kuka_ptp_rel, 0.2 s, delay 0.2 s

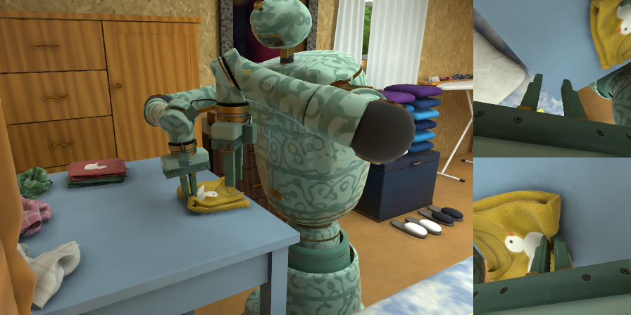R joints 97 9 -85 97 127 -117 44, 447 23 839, -10 0 -100, 99 -12 -10, 8. L joints 109 53 -74 126 149 -130 72, 425 212 951, 0 0 -100, -76 -65 0, 31. Torso joints 191. Base. Camera 754 806 1204, -47 -83 -30, -87 50 -1

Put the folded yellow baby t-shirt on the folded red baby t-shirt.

R: PTP_REL {A1 2.33, A2 0.30, A3 0.30, A4 0.15, A5 2.62, A6 -0.43, A7 0.54}
L: PTP_REL {A1 0.03, A2 0.00, A3 -0.01, A4 0.07, A5 0.02, A6 0.01, A7 0.06}
